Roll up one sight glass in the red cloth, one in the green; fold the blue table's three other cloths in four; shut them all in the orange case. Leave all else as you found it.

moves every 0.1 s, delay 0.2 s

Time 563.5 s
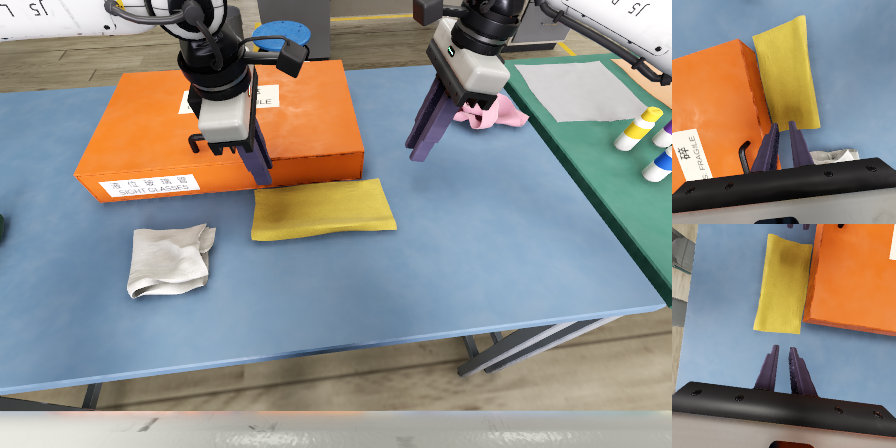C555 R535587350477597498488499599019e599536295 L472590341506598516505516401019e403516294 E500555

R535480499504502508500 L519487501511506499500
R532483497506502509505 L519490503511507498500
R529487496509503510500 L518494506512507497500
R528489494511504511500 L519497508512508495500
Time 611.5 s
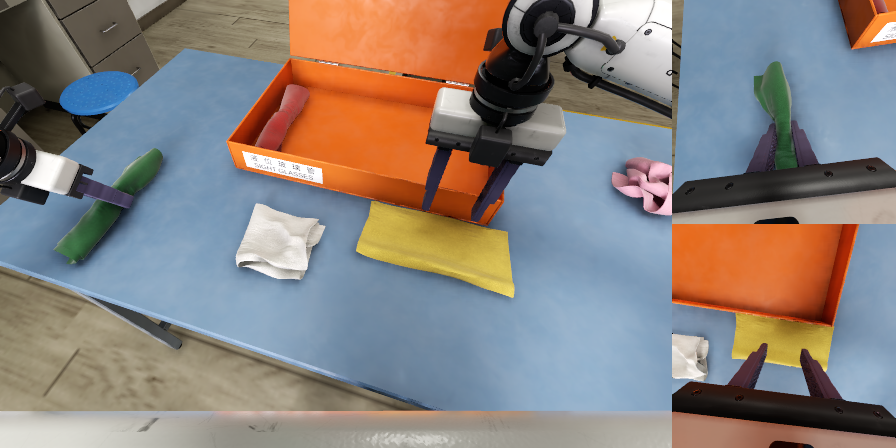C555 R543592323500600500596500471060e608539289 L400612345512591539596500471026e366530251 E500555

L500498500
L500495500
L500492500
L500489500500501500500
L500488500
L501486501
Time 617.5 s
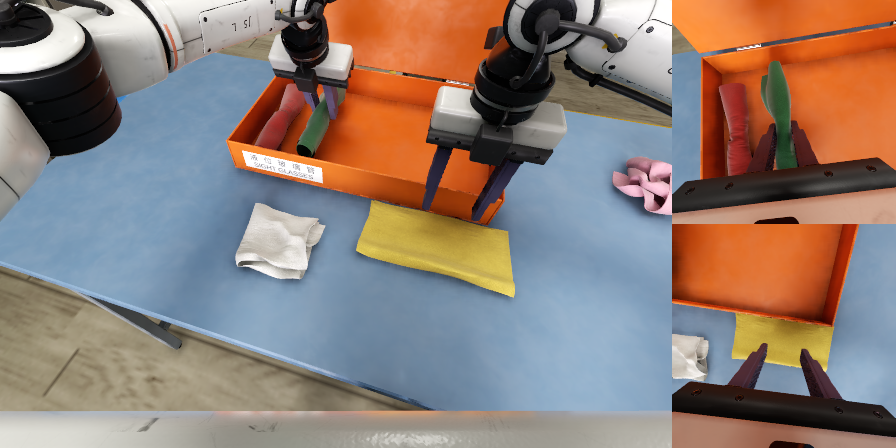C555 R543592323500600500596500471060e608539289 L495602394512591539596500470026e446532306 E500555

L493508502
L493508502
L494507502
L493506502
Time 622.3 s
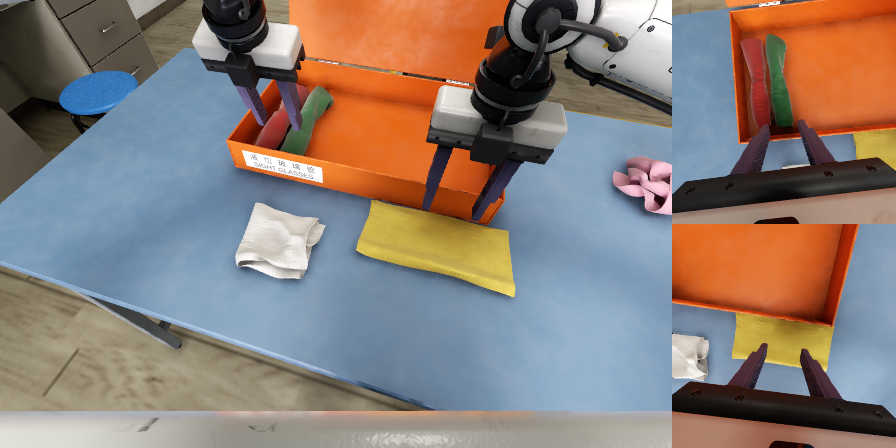C555 R543592323500600500596500471060e608539289 L475585364509596527597499475053e412513298 E500555

L490509457489498502500e490496494
L491513459489497503500
L492515462490498503500
L493516466491498502500
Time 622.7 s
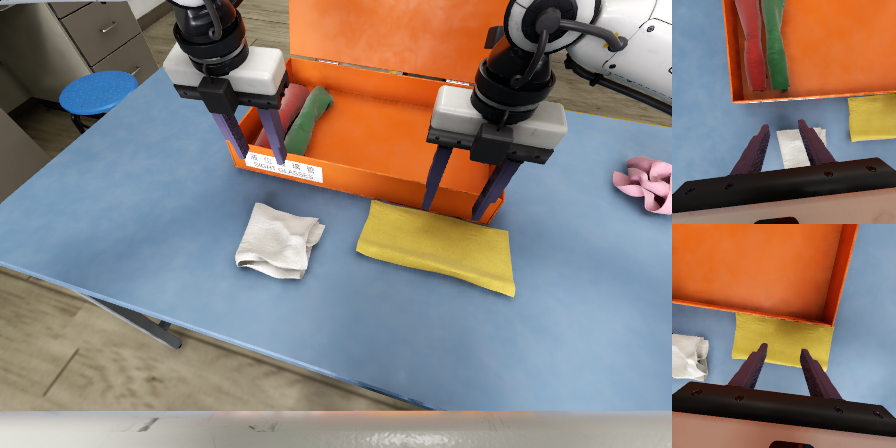C555 R543592323500600500596500471060e608539289 L470587344505599515598498479054e404511294 E500555

L495517474493498502500
L496517481495499502500
L498516489
L499514495499500500500
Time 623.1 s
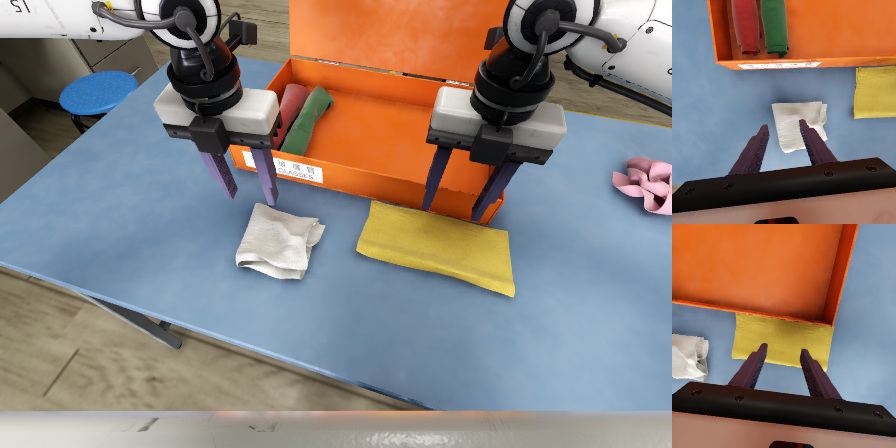C555 R543592323500600500596500471060e608539289 L467595328501600502598500482056e402513293 E500555

L500510498
L500507499
hold
hold
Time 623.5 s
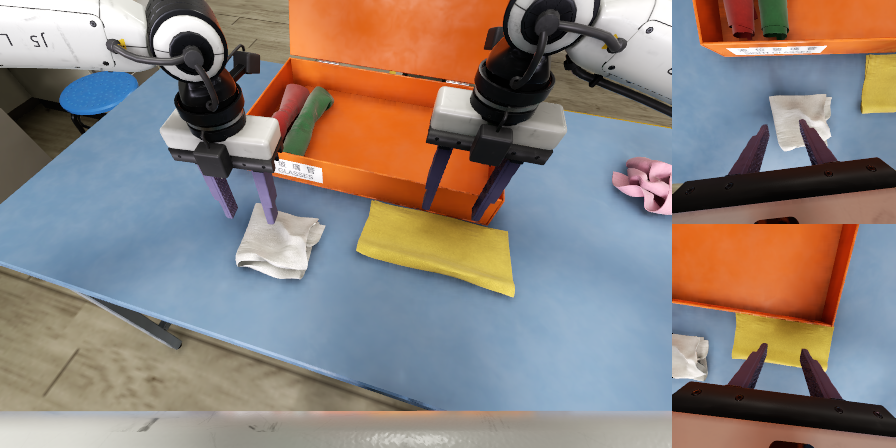C555 R543592323500600500596500471060e608539289 L467600326500600500598500482056e401515293 E500555

hold
R500502500 L500501500
R500506500500500500497 L501502500
R500511499 L502504499
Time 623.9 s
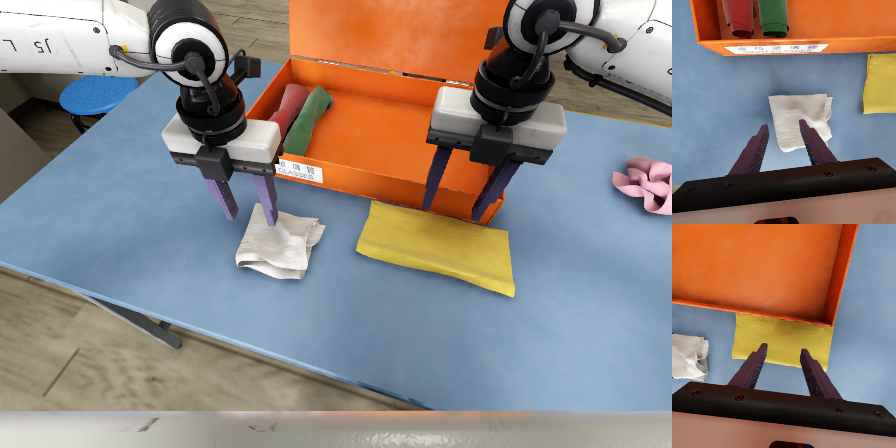C555 R543592323500600500596500471060e608539289 L467601326500600500598500482056e401516294 E500555

R499514498 L503506498
R499518498 L503508498
R499522498 L504510498
R499523498 L504510498
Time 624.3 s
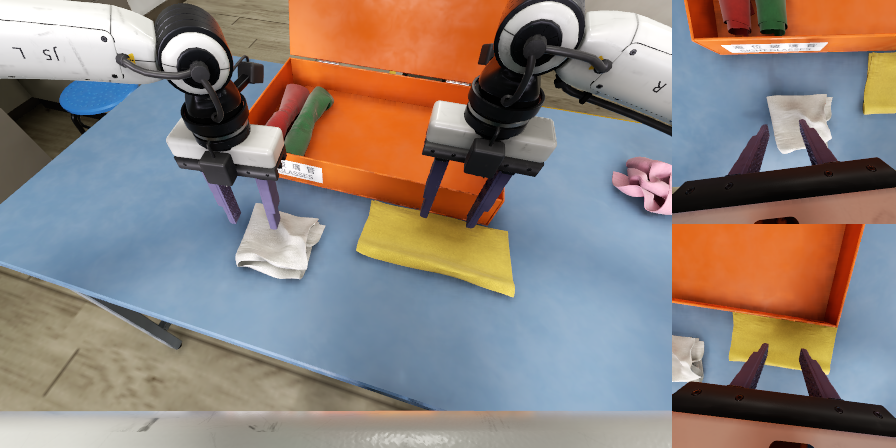C555 R543597323500600500596500471057e608541288 L468603325500600500598500482056e402516294 E500555

R499521498 L503510498
R499518498500500501500 L502509498500499500500
R499514499 L502509498
R500511500 L501508499
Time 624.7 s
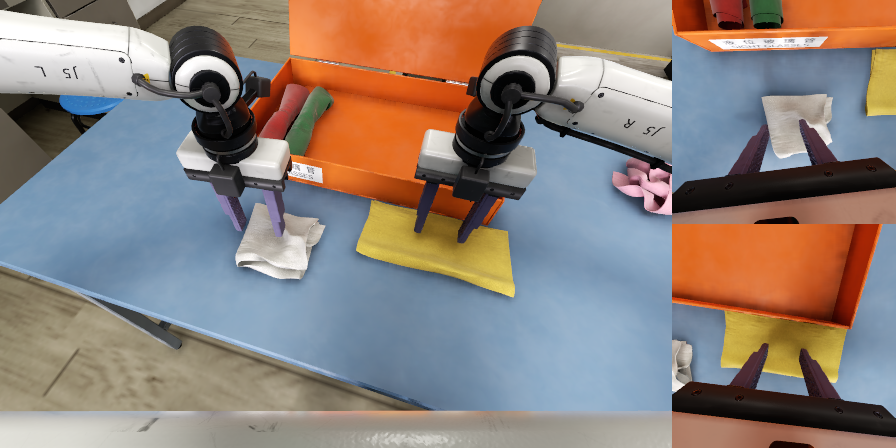C555 R543607322500600500596500471057e609546287 L469608324500600500599500483056e403519295 E500555

R500508500 L500507500
R500506500 L500505501
R500505500 L500504500
R500504500 L500504500
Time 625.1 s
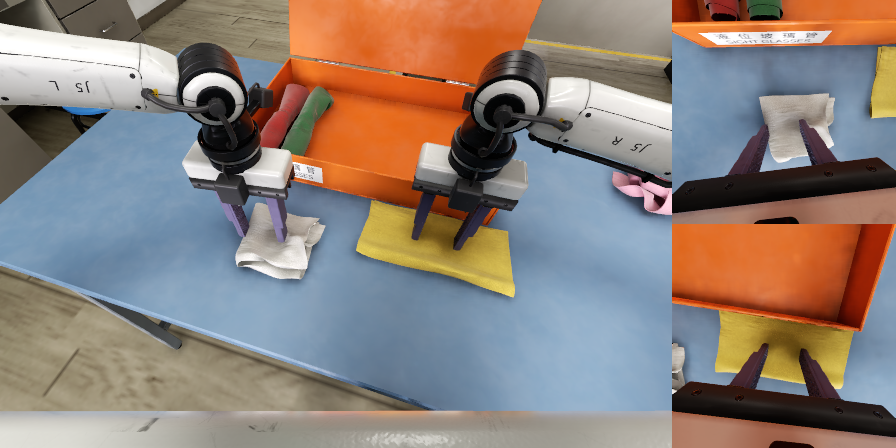C555 R543611322500600500596500471057e609548286 L469611324500600500599500483056e404520296 E500555

hold
hold
hold
hold
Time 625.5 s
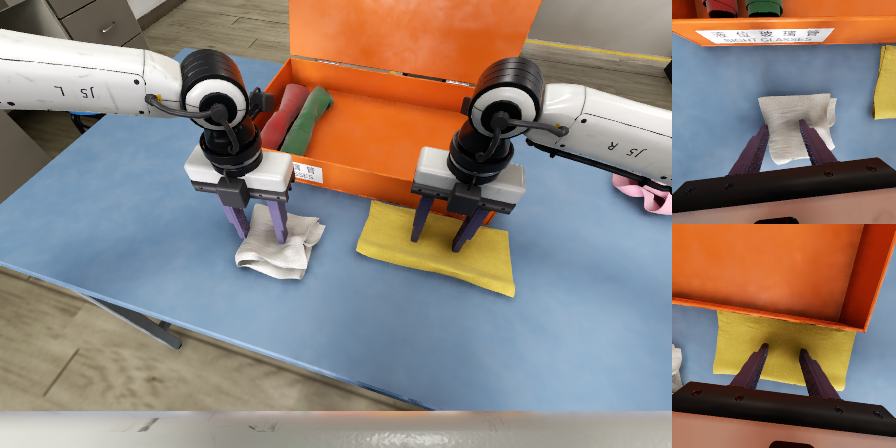C555 R542612322499600500596500471057e609548286 L469612324500600500599500483056e404521296 E500555

R500500500 L500500500
R500502500 L500502500
R500503500 L500504500
R500503500 L500505500
R500503500 L500505500
R500504500 L500506500
hold
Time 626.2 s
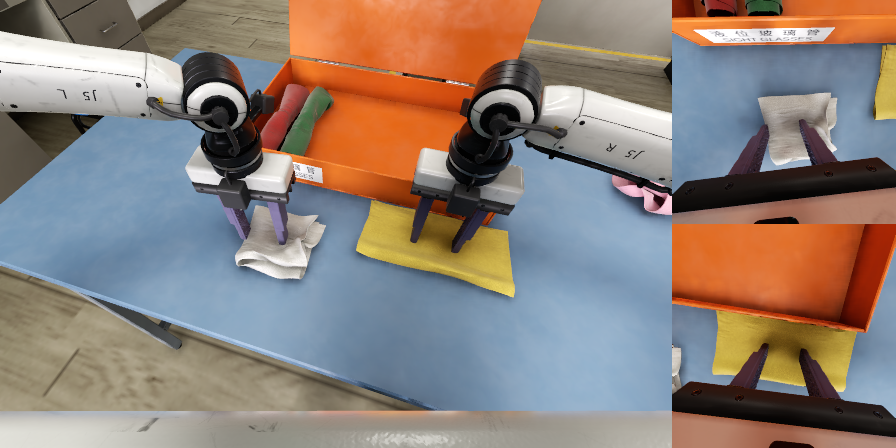C555 R542613322500600500596500471057e609549286 L469613325500600500599500483056e404521296 E500555

hold
R500504500500500500490 L500506500500500500490
R500505500500500500490 L500505500499500500490
R500504500499500500490 L500505500499500500490
R500504500499500500490
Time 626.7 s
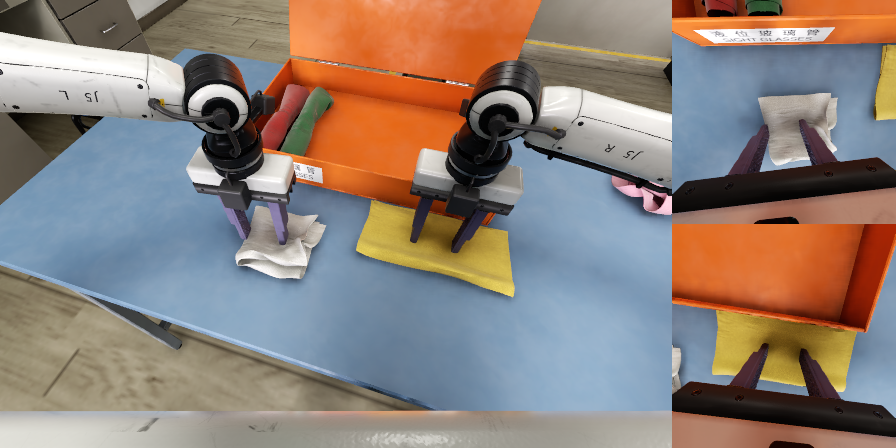C555 R542613322500600501596500471057e609549287 L470613325500600501599500483056e404521297 E500555

L500506500500500500495
L500505499499500500503
R501504500500500500490 L499505499499501500490
R501504500500500500490 L500505499499501500490
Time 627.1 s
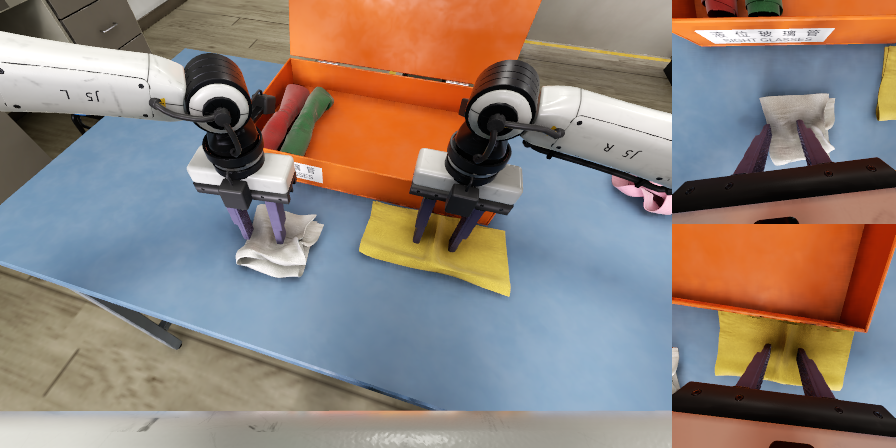C555 R542613322500600500596500471048e609549287 L470613325500600501599500484048e404521297 E500555

R500504500500500500490 L500505499500500500490
R500504500499500500504 L499505499499500500490
L499505499499500500500
L500505500499500500503
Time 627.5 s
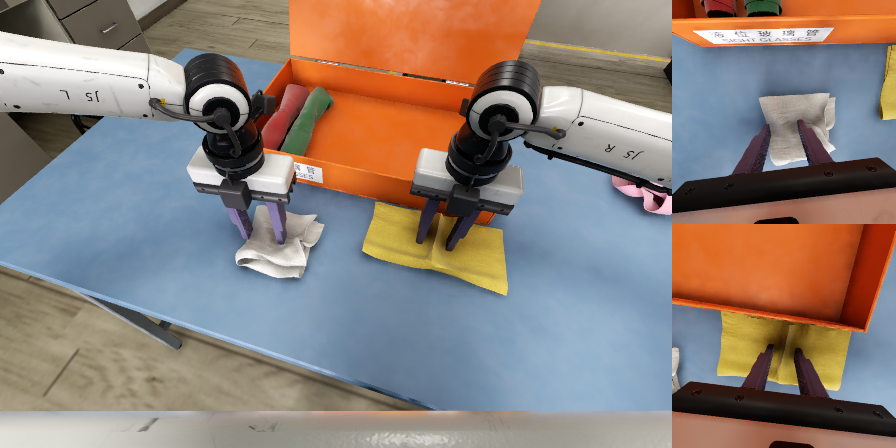C555 R543613322500600501596500471038e609549287 L470613325500600501599500483050e404521297 E500555

hold
L500505499
R500505499500500500490 L500505499500500500490
R500504499500500500490 L500505500500500500490
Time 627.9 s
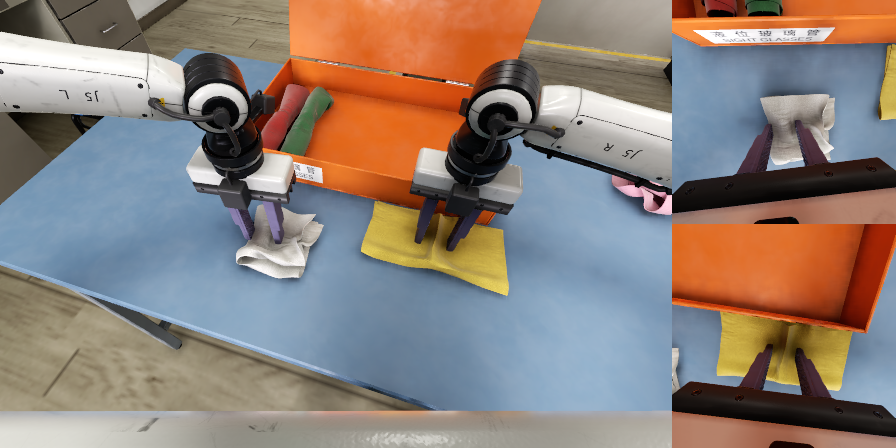C555 R542613322500600500596500471042e609549287 L469613325500600500599500483042e404522297 E500555

R501504499499500500490 L500506500499500500490
hold
R500505500 L499505499
hold
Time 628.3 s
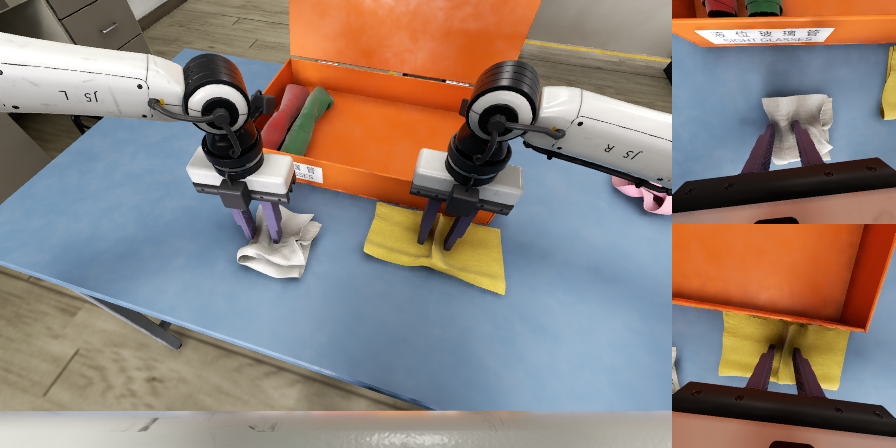C555 R542613322500600500596500471032e609549287 L470613325500600501599500483033e404522297 E500555

R500504500500500500490 L500505499500500500490
R500504500500500500490 L500505499499500500490
R500505500500500500490 L499505499499500500490
hold
hold
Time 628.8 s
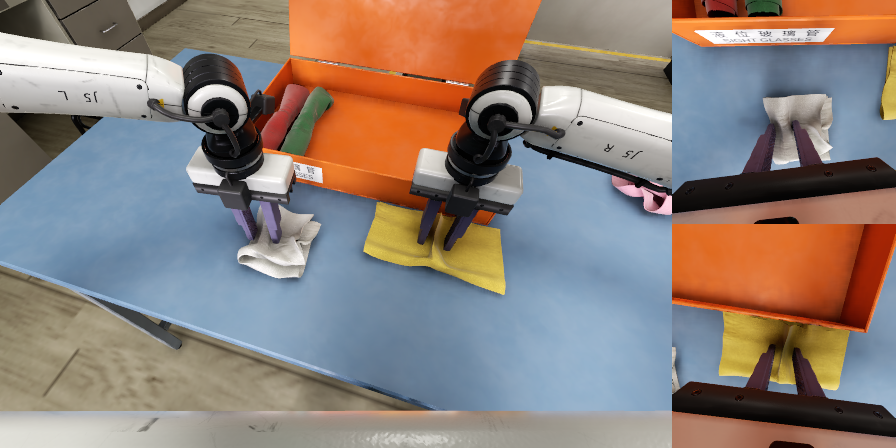C555 R542613322500600500596500471032e609549287 L470613325500600501599500483032e404522297 E500555

R501504499499500500503 L500505499499500500503
R501504499499500500494 L500505499499500500493
hold
R500505499
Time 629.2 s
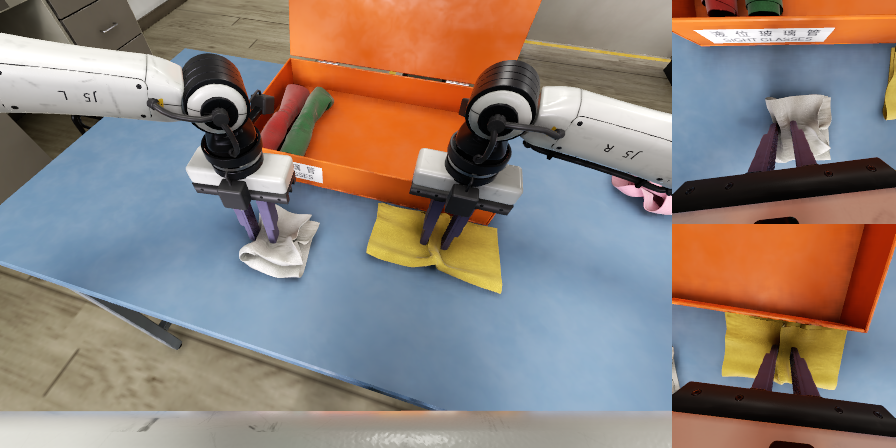C555 R542613322500600500596500471023e609549287 L469613325500600500599500483023e404522296 E500555

L500505500500500500490
L500505500500500500490
hold
R500504499499500500492 L499505499499501500493
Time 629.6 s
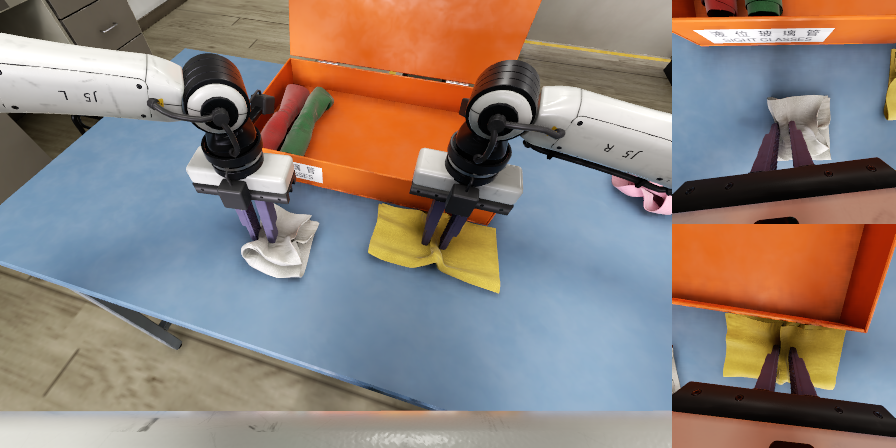C555 R542613322500600500596500471018e609549287 L470613325500600501599500483017e404522296 E500555

hold
R500505500
L499505500499500501504
R500504500500500500494 L499505500499500501490
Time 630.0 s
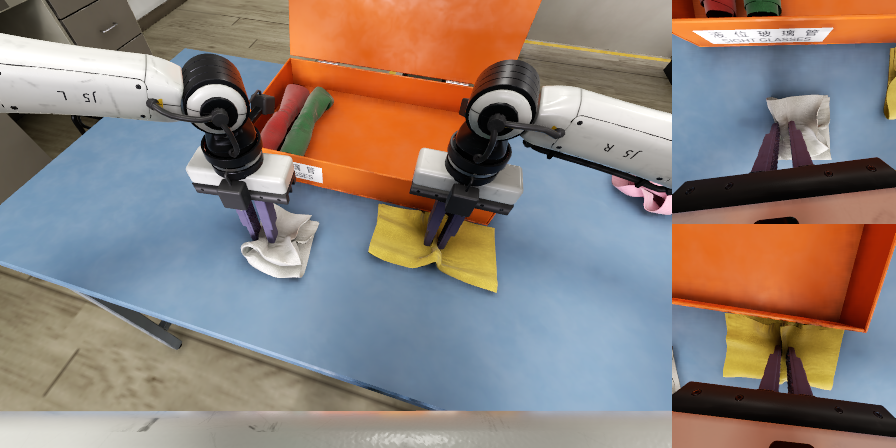C555 R542613322500600500596500471011e609549287 L470613325501600501598500483014e404522296 E500555

R500504500500500500494 L499505499499500500493
L499505499500500500493
hold
L500505500499500500494
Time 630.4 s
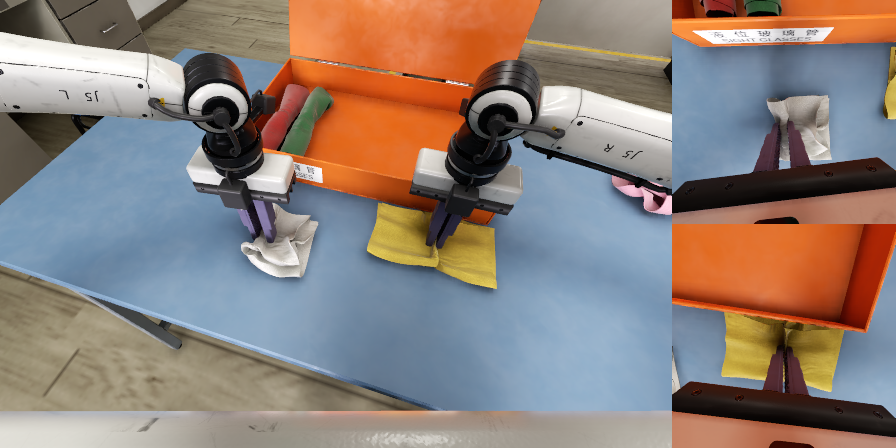C555 R542613322500600500596500471004e609549287 L470613325500600500599500483014e404522296 E500555

R500505499 L500505500499500500494
L500506499499500500494
hold
hold
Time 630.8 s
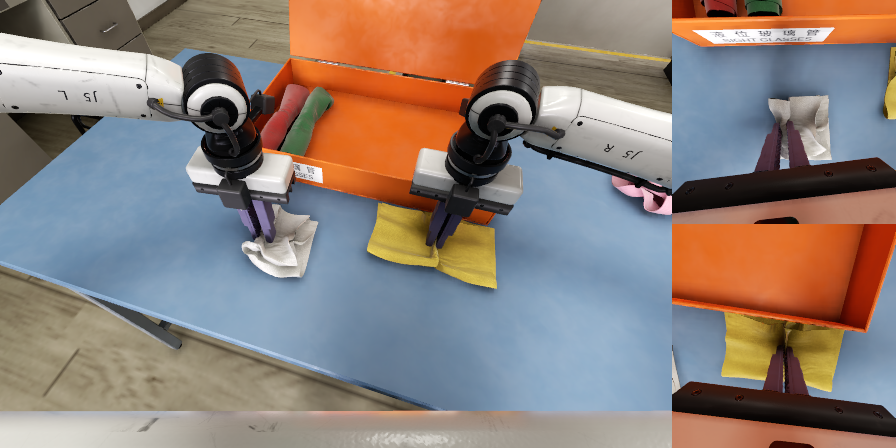C555 R542613322500600501596500471004e609549287 L470613325500600500599500483012e404522297 E500555

L500505500
R500504500
hold
hold
L500506499
R500505499
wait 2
L500505500
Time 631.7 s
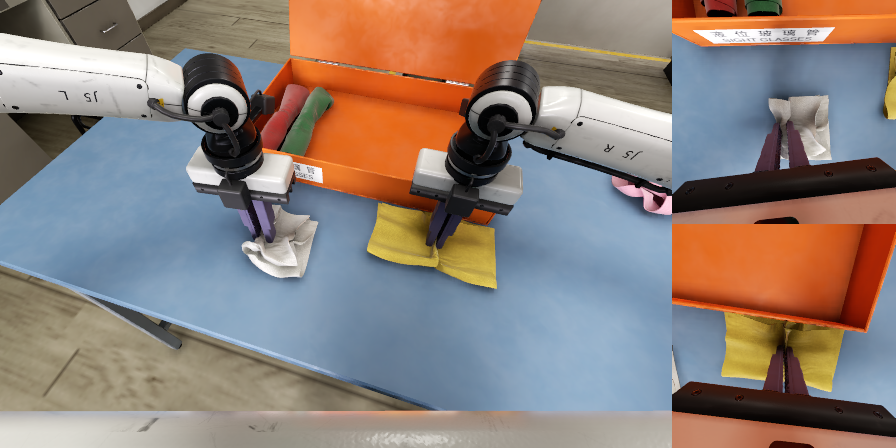C555 R542613322500600501596500471004e609549287 L470613325500600500599500483012e404522297 E500555

R500504500
hold
hold
L500506499
hold
R500505499
hold
hold
hold
R500504500
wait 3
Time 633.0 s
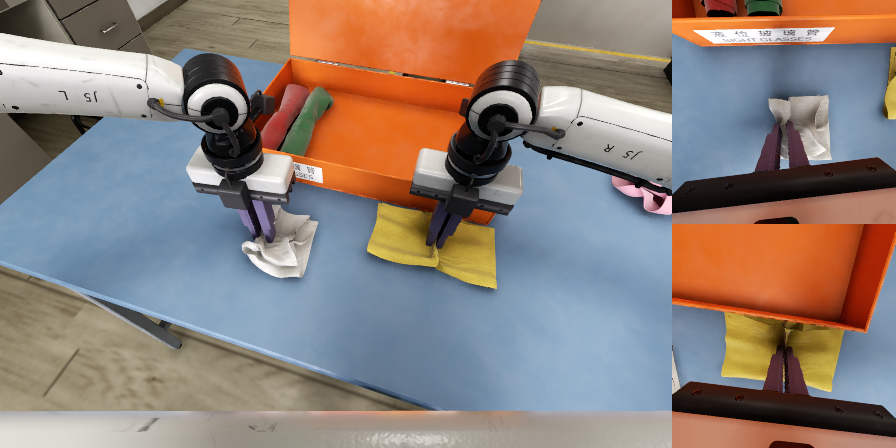C555 R542613322500600500596500471004e609549287 L470613325500600500599500483012e404522297 E500555

R500505499 L500505500
hold
L500506499
hold
hold
L500505500
hold
hold
R500504500
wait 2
R500505499
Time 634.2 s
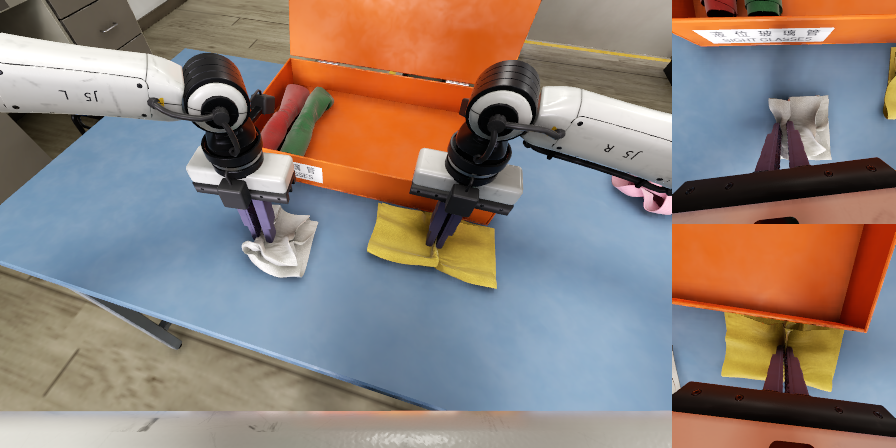C555 R542613322500600501596500471004e609549287 L470613325500600500599500483012e404522297 E500555

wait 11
R500504500499500501526
hold
R500503499
hold
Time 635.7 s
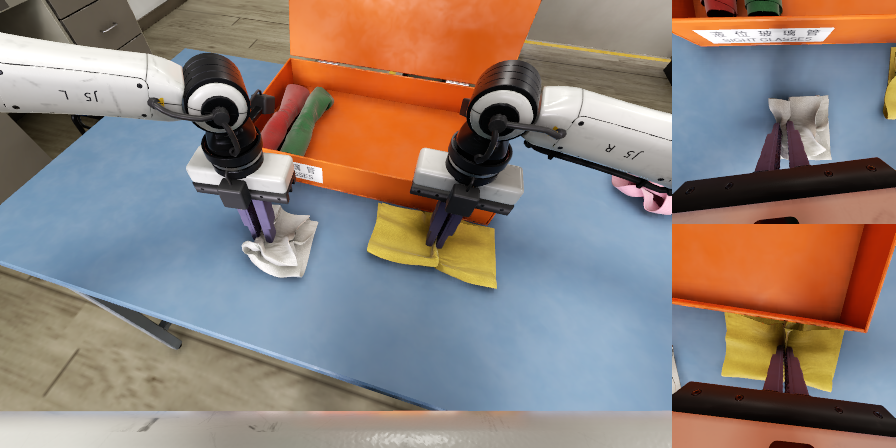C555 R542613322499600500596501471004e609549287 L470613325500600500599500483012e404522297 E500555

hold
R501503500
R501504500500500500530
hold
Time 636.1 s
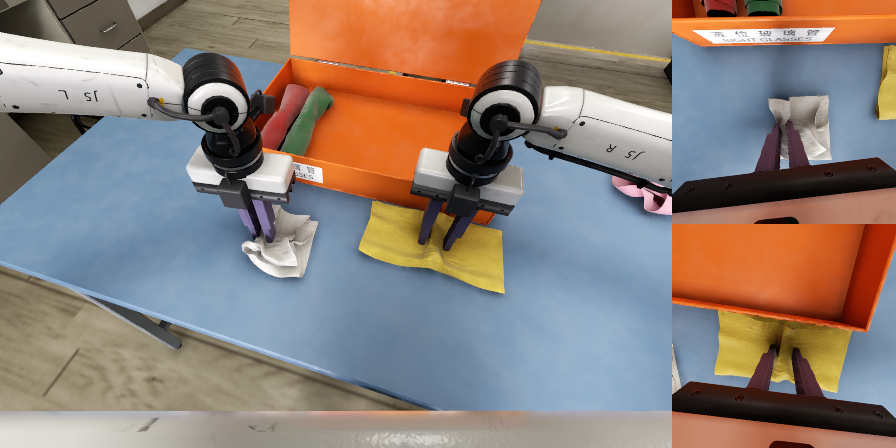C555 R542613322499600500596501471030e609549286 L470613325500600500599500483012e404522296 E500555

R501503500
hold
R501503500499500500529
hold
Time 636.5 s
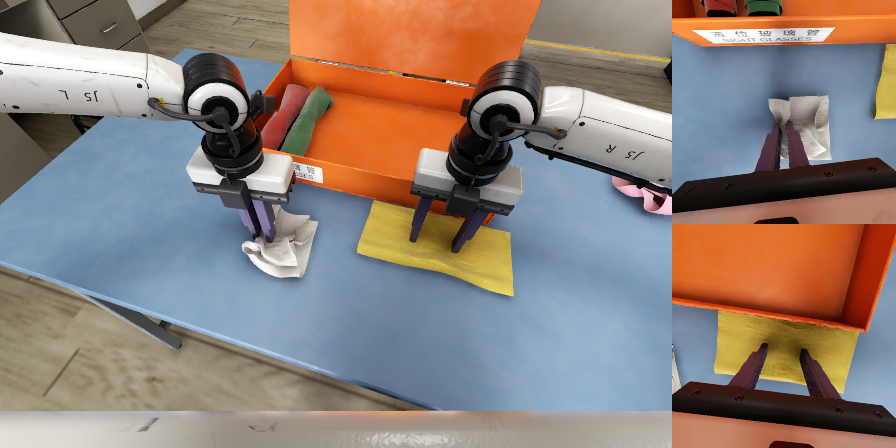C555 R542613322499600500596501471059e609549287 L470613325500600500599500483012e404522296 E500555

hold
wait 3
R501501500
R501500500500500500500
R501498500
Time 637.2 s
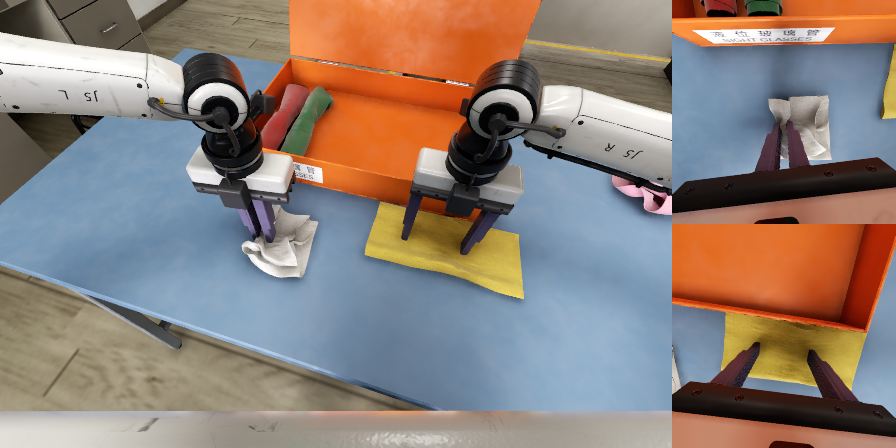C555 R542613322500600500596500471088e609549287 L470613325500600500599500483012e404522296 E500555

R501495500 L500504499500500500500
R502493500
R503493499
R505495498
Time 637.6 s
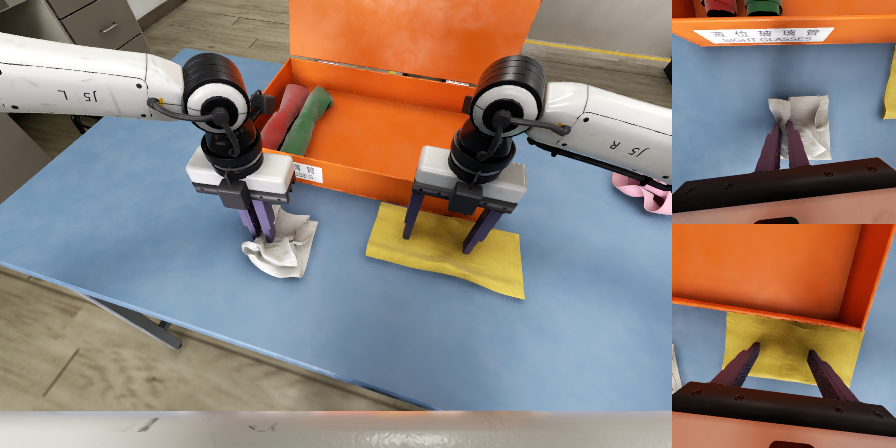C555 R543611322500600500596500471088e609548286 L470613325500600500599500483012e404522296 E500555

R506499498
R505503499
R504505499
R502506500
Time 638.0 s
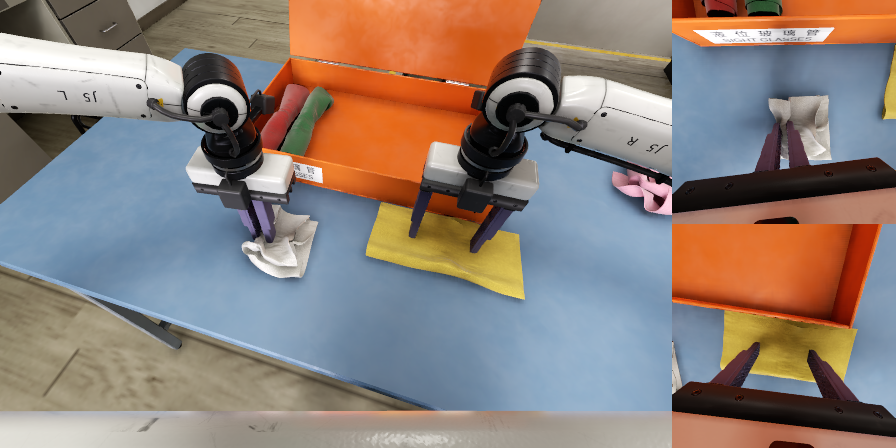C555 R545610321500600500596500471088e611547285 L469613325500600501599500483012e404522296 E500555

R501505500
R500504500
R500503500
hold
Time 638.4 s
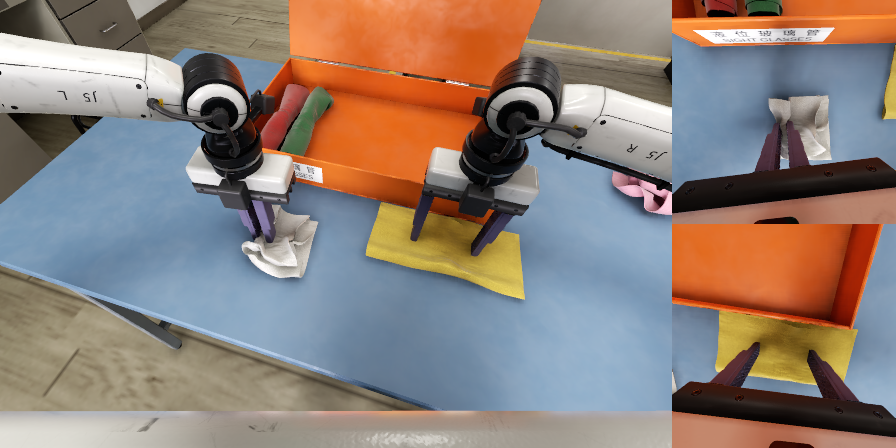C555 R546612321500600500596500471088e612548284 L469613325500600500599500483012e404522296 E500555

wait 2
R500501501
R500503501
R500504500
R500505500
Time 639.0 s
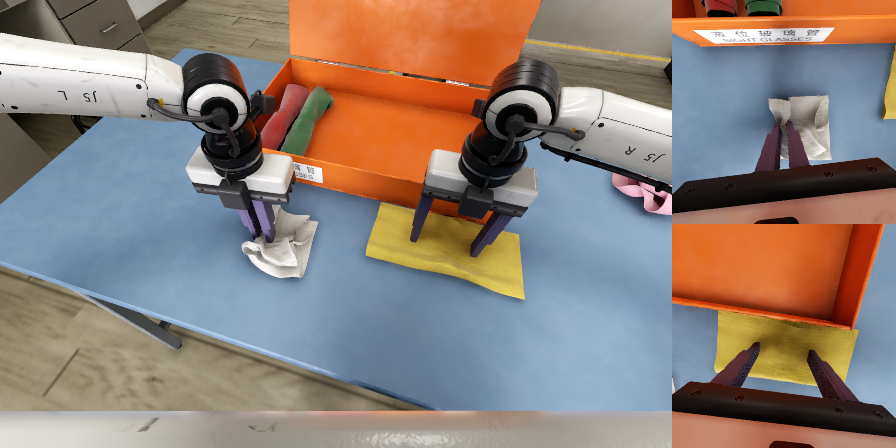C555 R546613321500600500596500471088e612548284 L469613325500600501599500483012e404522296 E500555

R500505500
R500505500500500500497
R500505500500500500496
R500505500500500500490
hold
R500504500499500500490
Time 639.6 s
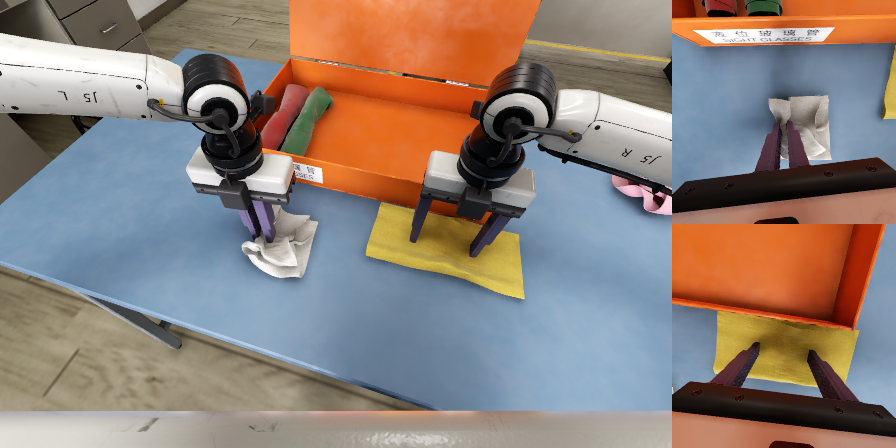C555 R546613321500600500596500471088e611549284 L470613325500600501599500483012e404522296 E500555

R500504499499500500496
hold
R501505499
hold
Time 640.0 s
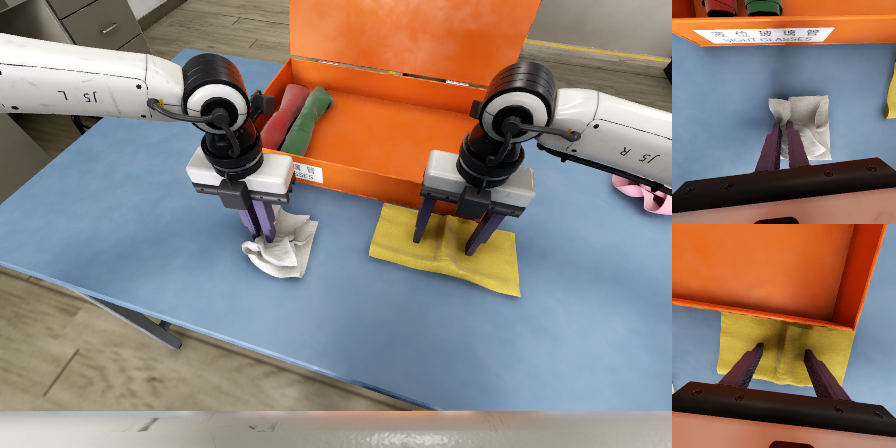C555 R546613321500600500596500471075e611549285 L470613325500600501599500483012e404522296 E500555

R501505499500500500490
hold
R501505499499500500497
hold
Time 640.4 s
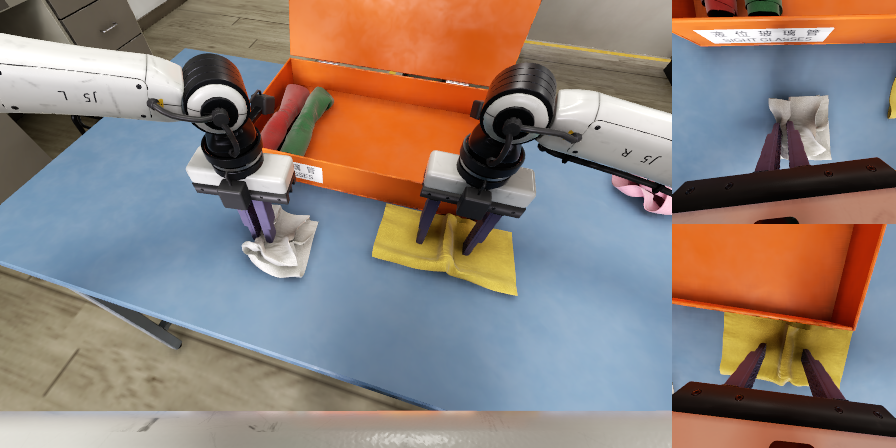C555 R546613321500600501596500471065e611549284 L470613325500600501599500483012e404522296 E500555

R500504500
hold
R500505499500500500490
hold
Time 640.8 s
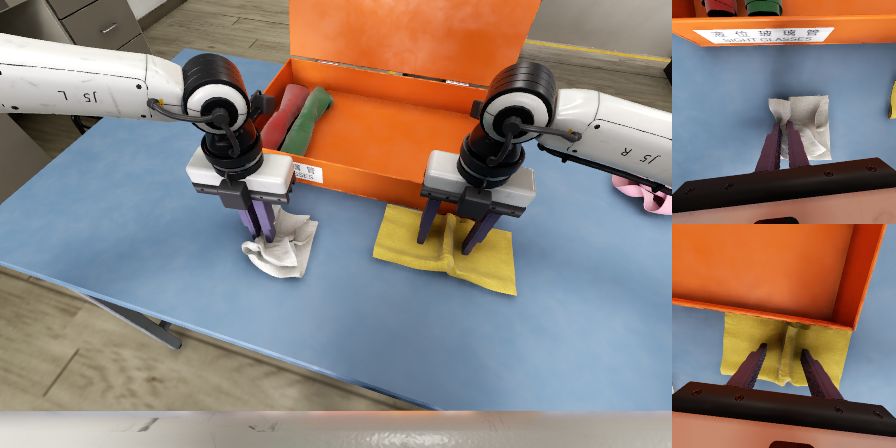C555 R546613321500600500596500471063e611549284 L470613325500600501599500483012e404522296 E500555

hold
hold
R501504499499500500490
hold
R500505500499500500497
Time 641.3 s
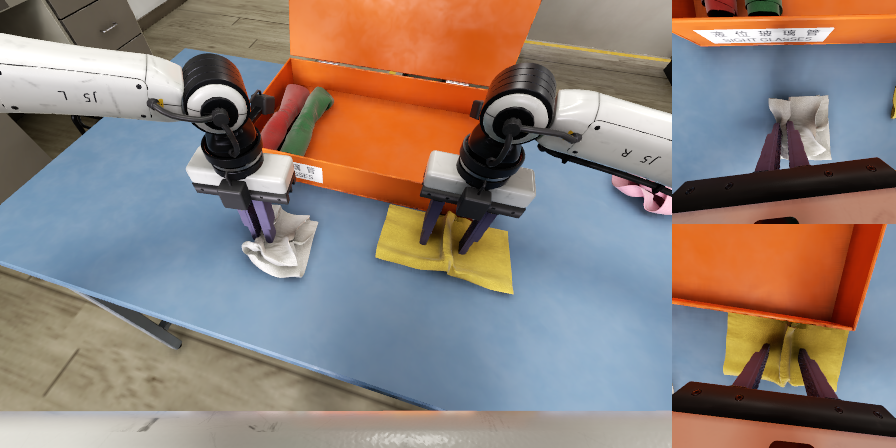C555 R546613321500600501596500471053e611549284 L470613325500600501599500483012e404522296 E500555

hold
R501505499500500500490
R501505499500500500490
hold
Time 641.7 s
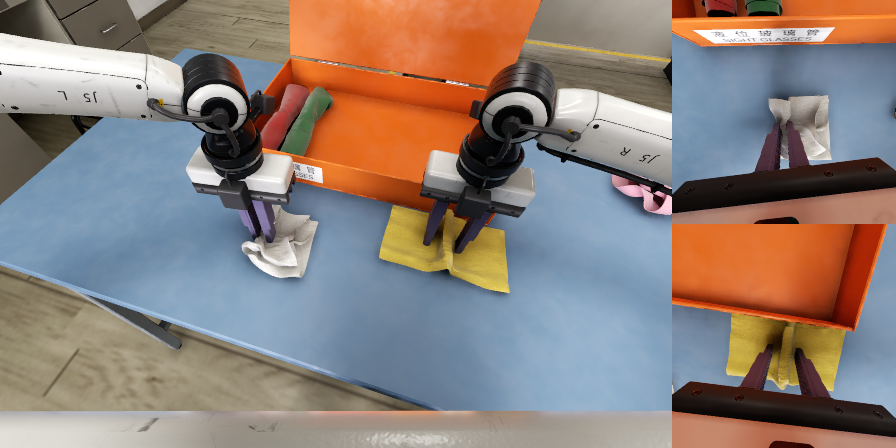C555 R546613321500600500596500471041e611549285 L470613325500600501599500483012e404522296 E500555

hold
R501504499499500500490
R501505499499500500490
hold
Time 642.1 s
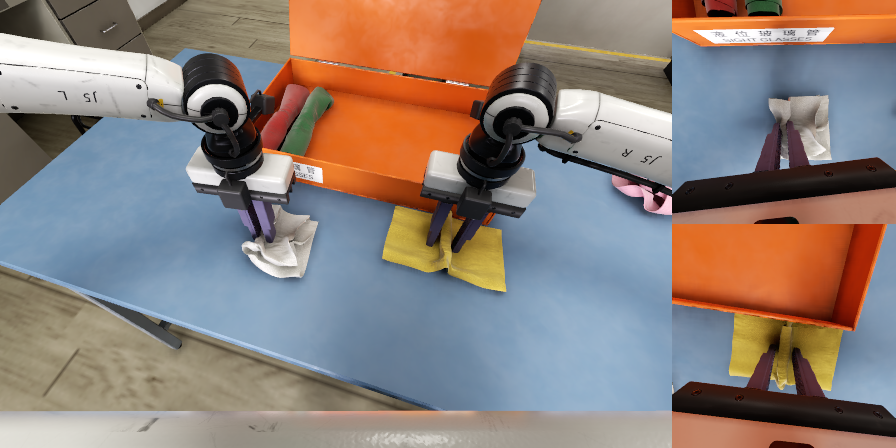C555 R546613321500600501596500471022e612549284 L470613325500600501599500483012e404522296 E500555

hold
R500505500500500500490
R500505500500500500490
hold
hold
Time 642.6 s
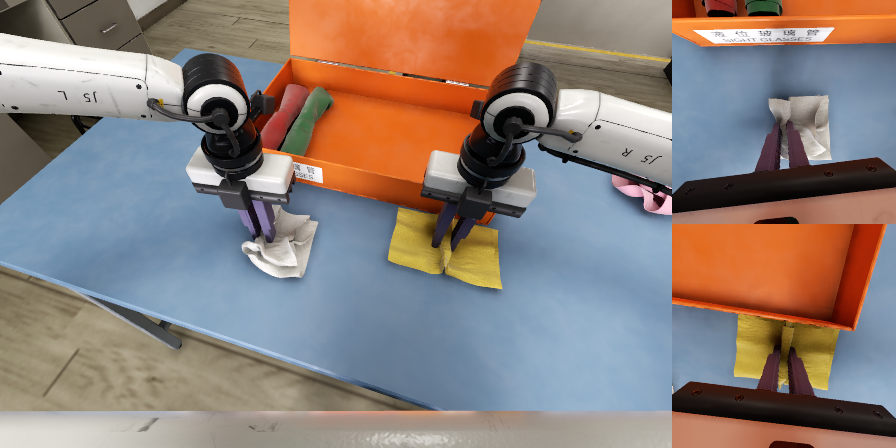C555 R546613321500600501596500471014e612549284 L470613325500600501599500483012e404522296 E500555

R500504500499500500493
R500504500499500500493
R500504500500500500494
R500505499500500500494
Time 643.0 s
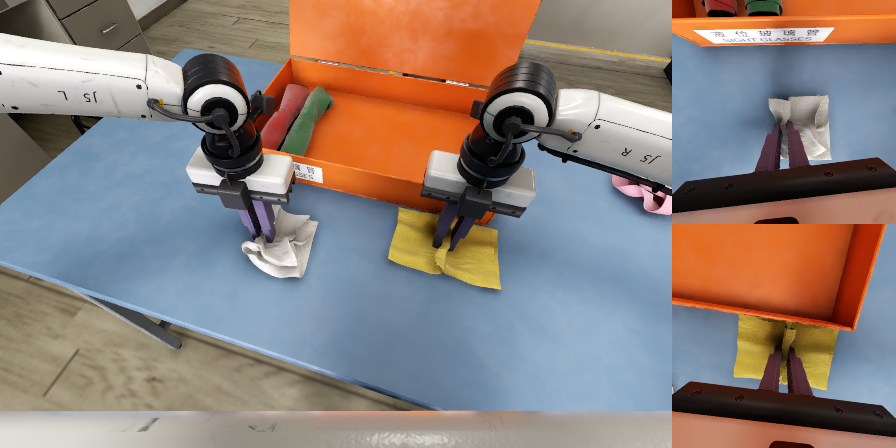C555 R546613321500600500596500471011e611549284 L470613325500600501599500483012e404522296 E500555

R500504499500500500495
R500504500499500500495
R500504500499500500495
hold
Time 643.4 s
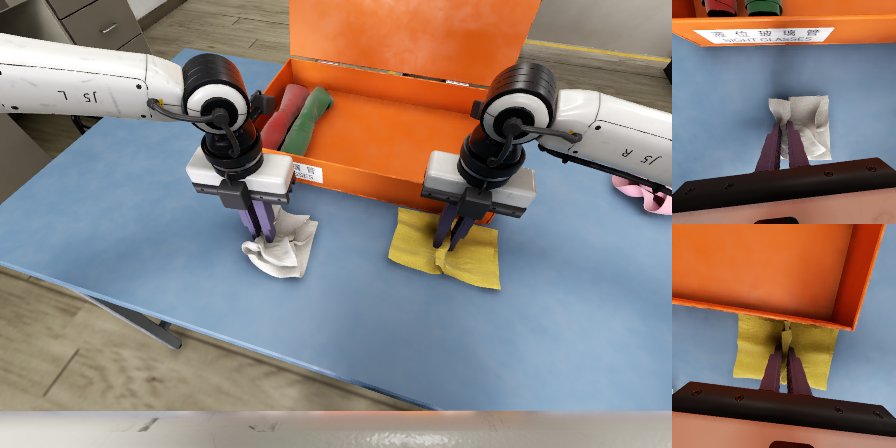C555 R546613321500600501596500471010e611549284 L470613325500600501599500483012e404522296 E500555

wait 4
R500501500
R500502499
R499500499
R499496499
R500492500
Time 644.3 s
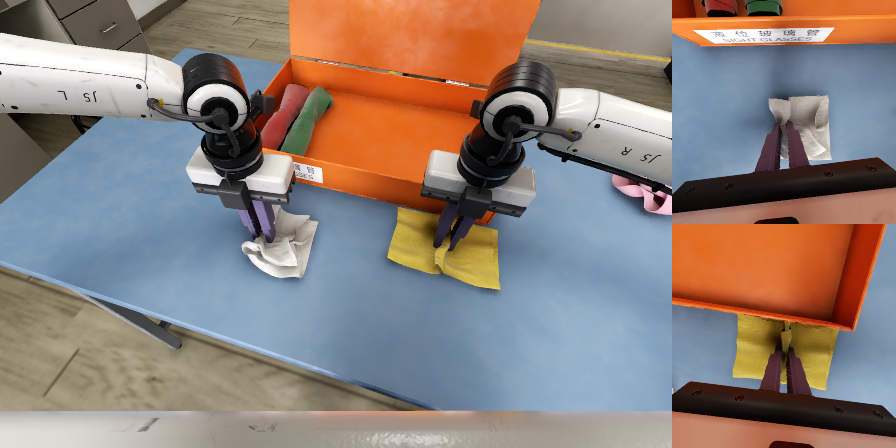C555 R546613321500600500596500471009e611549284 L470613325500600501599500483012e404522296 E500555

R500490500
R500489499
R500488499
R500486499
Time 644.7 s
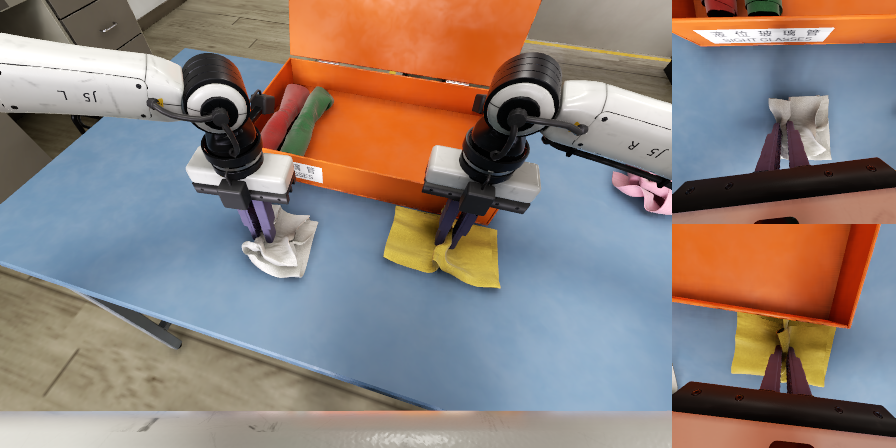C555 R546609321500600500596500471009e612547285 L469613325500600500599500483012e404522296 E500555

R499483499
R499481499
R499480499
R499480499
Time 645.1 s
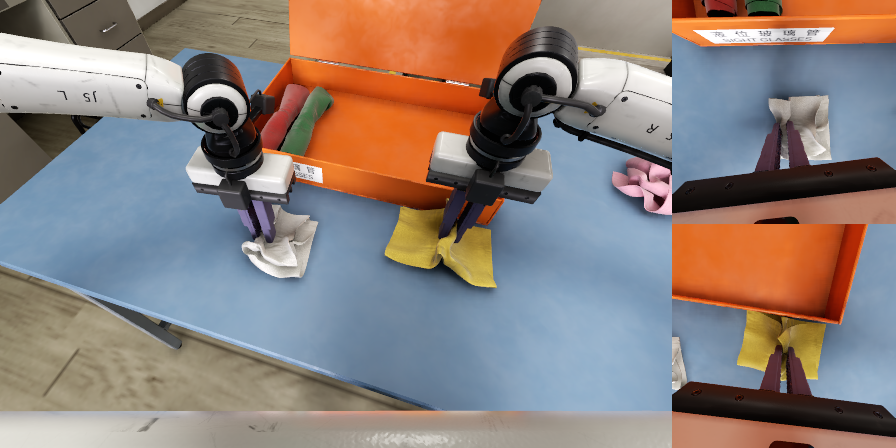C555 R546604320500600500596500471009e612545285 L469613325500600500599500483012e404522296 E500555

R500480499
R500479499500499500500
R500477500500497500500e502483501
R501475502501495499500e502477501
